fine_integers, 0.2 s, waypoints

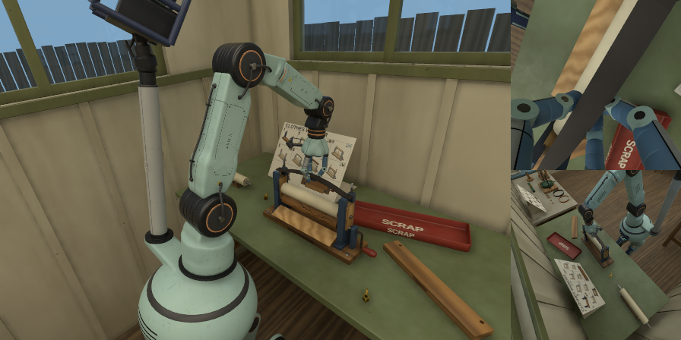R 388 -21 236, -12 0 -99, 99 -1 -12, 7, tips 0 -23 146, 5 1 147, -6 2 147. Base. Camera -347 -580 740, 57 68 -45, 74 -67 -8
38808,-2110,23553,-21666,-21556,1340,717,0,-2292,14576,547,108,14664,-595,194,14663,0,0,0

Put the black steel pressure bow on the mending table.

38708,-2132,25153,-21650,-21548,1364,0,0,-1778,14390,-497,-334,14067,430,-190,14120,-14,1,0
